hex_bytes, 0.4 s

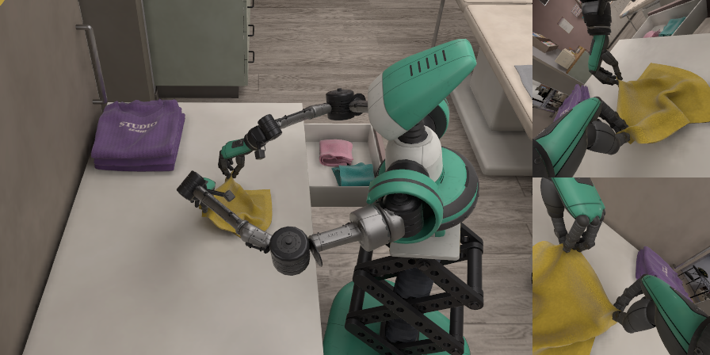R -105 1267 1428, -10 99 1, -99 -10 8, 1, tips 15 36 125, 21 51 125, 9 53 127, -13 47 121, -28 49 110. L -172 1261 1271, -10 99 7, -22 5 -97, 1, tips 16 -38 124, 21 -53 126, 4 -56 125, -13 -47 122, -28 -49 109. Base. Camera 2139, 1 67 74, 100 -1 0

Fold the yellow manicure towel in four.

7A89A397686F7FA7FCFFF8008008008008008008008008008008008008008008006397F89C480D7E17FDFFF800800800800800800800800800800800800800800800800800800
